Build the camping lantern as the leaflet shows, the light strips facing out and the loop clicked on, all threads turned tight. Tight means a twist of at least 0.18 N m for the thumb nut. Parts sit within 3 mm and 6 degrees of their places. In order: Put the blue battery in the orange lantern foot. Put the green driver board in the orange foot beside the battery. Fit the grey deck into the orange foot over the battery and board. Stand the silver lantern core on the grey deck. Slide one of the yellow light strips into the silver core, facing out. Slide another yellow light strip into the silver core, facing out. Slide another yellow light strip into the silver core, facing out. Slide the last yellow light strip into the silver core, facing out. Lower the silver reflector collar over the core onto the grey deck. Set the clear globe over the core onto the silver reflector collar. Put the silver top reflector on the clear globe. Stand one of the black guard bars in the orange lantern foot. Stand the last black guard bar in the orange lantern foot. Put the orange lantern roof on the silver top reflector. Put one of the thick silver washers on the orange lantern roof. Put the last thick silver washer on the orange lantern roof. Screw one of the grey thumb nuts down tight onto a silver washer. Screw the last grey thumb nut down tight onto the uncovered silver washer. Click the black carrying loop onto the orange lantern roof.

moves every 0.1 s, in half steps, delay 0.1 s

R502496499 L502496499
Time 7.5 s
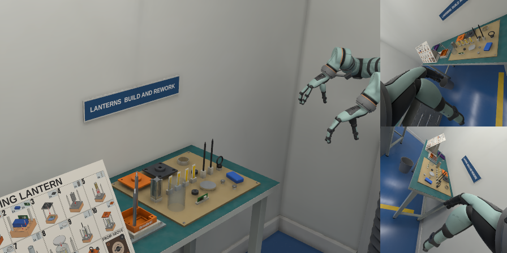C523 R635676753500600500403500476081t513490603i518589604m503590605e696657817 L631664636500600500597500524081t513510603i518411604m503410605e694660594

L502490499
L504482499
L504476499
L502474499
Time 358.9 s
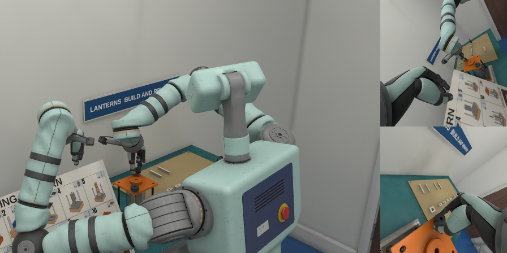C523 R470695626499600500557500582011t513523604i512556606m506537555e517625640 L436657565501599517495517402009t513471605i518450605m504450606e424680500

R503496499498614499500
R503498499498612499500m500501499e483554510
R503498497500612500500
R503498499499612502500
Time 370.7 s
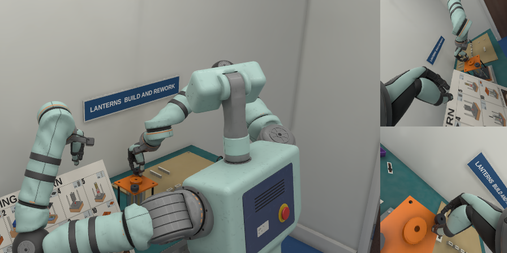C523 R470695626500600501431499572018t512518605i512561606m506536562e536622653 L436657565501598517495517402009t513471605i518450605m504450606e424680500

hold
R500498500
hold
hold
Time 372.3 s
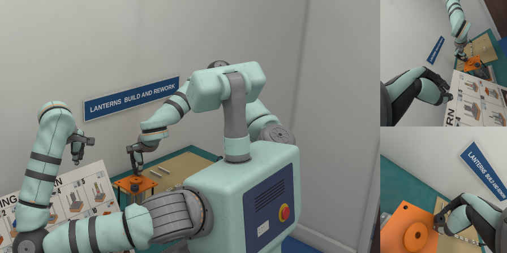C523 R470695627499600499474500597011t512522604i513555606m506536558e529622648 L436657565501599517495517402009t513471605i518450605m504450606e424680500

R503496499500614500500t502509498m500500497
R503496499500614500500
R503498497500614500500
R503498497500614500500t503509498m500501498e463540484
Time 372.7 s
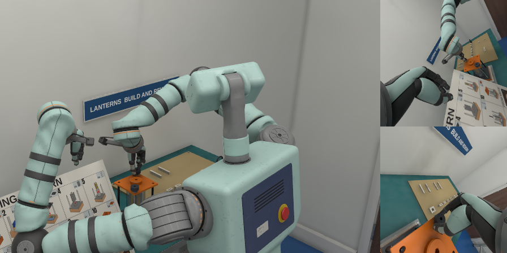C523 R470695627499600500558500582011t512522604i513556606m506536555e517625640 L436657565501599517495517402009t513471605i518450605m504450606e424680500

R503496499498612499500
R504498500498612499500
R504498500500610500500
R503498499499610502500
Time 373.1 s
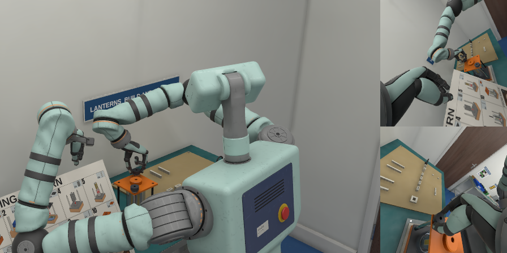C523 R470695626500600500600500509012t514522604i513555606m506537553e514635642 L436657565501598517495517402009t513471605i518450605m504450606e424680500

R503498499499612502500e522574549
R504498500500612500500
R504498500498612499500
R504498500498612499500
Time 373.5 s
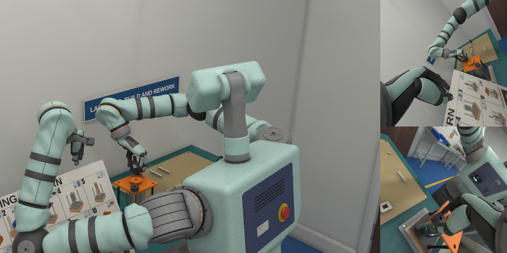C523 R470695626499600500572501431012t514522605i513555606m506537553e522652653 L436657565501598517495517402009t513471605i518450605m504450606e424680500

R503498499500614500500e562600544
R503498497500614500500
R503498499500614500500
R503496499498614499500
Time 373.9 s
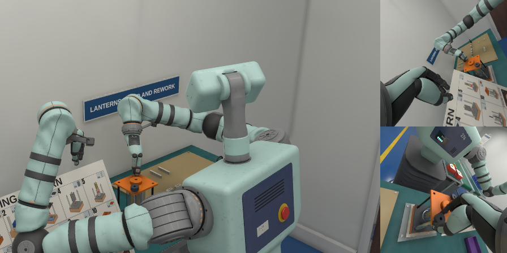C523 R470695626500600501494501400012t513522604i513555606m506537553e537672662 L436657565501598517495517402009t513471605i518450605m504450606e424680500

R503496499497614501500e559572506
R501498498499612502500
R501498498500604500500
R501496498499566502500
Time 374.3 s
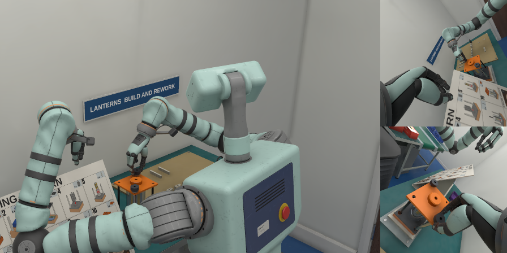C523 R470695626500600500421500438012t513522604i513555606m506537553e548685663 L436656565501598517495517402009t513471605i518450605m504450606e425680500

hold
hold
hold
hold
hold
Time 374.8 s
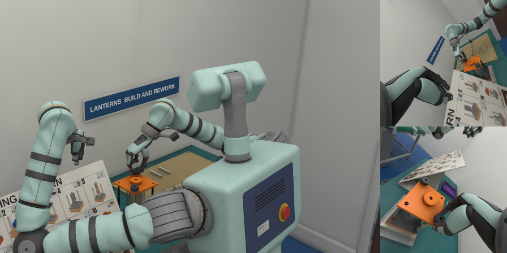C523 R470695626499600500416499446012t513522604i513555606m506537553e549686663 L436657565501599517495517402009t513471605i518450605m504450606e425680500

R502496496
hold
R502496496
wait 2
R502496496500494500500t501507498i500493498m500500499
R502496496500484500500t500502500i500498500m500500499
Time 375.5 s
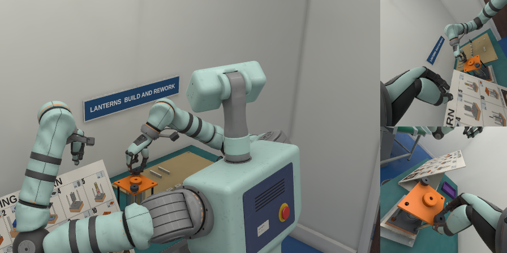C523 R470695626499600500416499445012t513522604i513555606m506537553e549686663 L436657565501599517495517402009t513471605i518450605m504450606e425680500

R503498499500470500500t500499500i500501500m500500501
R503498499500454500500t500499500i501502500m500500501
R503496499501428498500t500499500
R503498499501408498500t500498500i500503500e454458495
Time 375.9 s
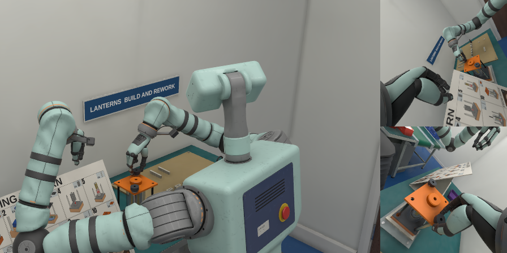C523 R470695626500600500443500418015t513520605i513557606m506537554e545681663 L436656565501599517495517402009t513471605i518450605m504450606e425680500

R501498498500400500500t500496500i500504500
R501496498501398503500i500503500
R503496499501398503500t500499500i500502500m500500502
R503496499502396501500t500501500m500499505
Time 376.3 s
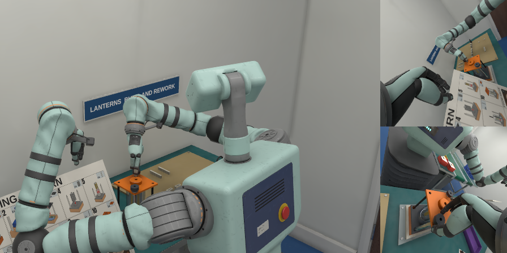C523 R470696626500600500516500401020t513516605i513560606m506537554e533667660 L436657565501599517495517402009t513471605i518450605m504450606e424680500

R503496499502396501500m500499506
R503496499500398500500m500500505
R503496499500398500500m500500504
R503496499501396503500
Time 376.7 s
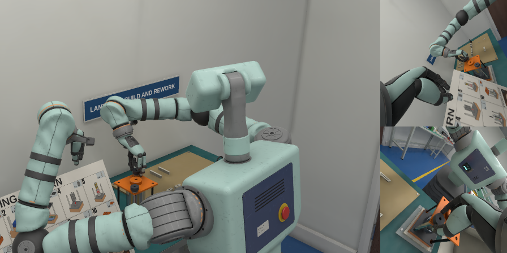C523 R470695626500600500581500442019t513518605i513561606m506537561e520648651 L436657565501599517495517402009t513471605i518450605m504450606e424680500

R504498500501396503500
R504498500502398501500
R504498500500398500500
R504498502500396500500e496458474
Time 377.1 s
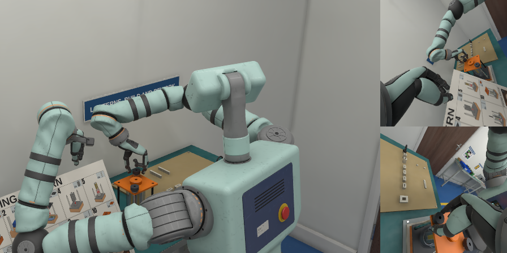C523 R470695626500600500599500516018t513518605i513561606m506536562e514634641 L436657565501598517495517402009t513471605i518450605m504450606e424680500

R504498502502396501500
R503496499500404500500
R503496499500442500500
hold
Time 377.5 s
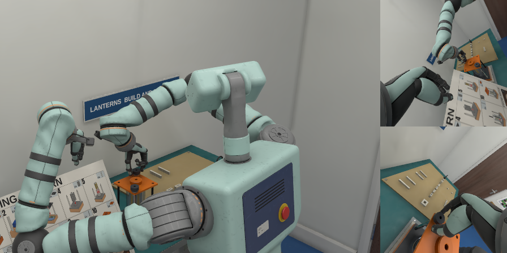C523 R470695626500600500568500573018t513518605i513561606m506536562e516627639 L436656565501598517495517402009t513471605i518450605m504450606e425680500

hold
hold
R504498500500500500500
R504498500
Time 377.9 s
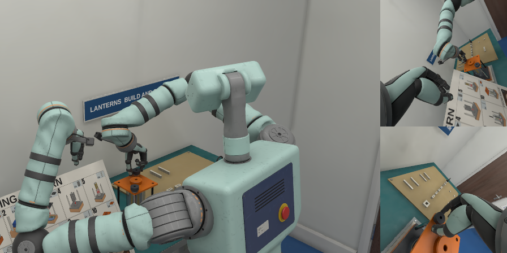C523 R470695626500600500568500574018t513518605i513561606m506536562e516627639 L436657565501599517495517402009t513471605i518450605m504450606e425680500

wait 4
R504498502
hold
R504496502
R504496502
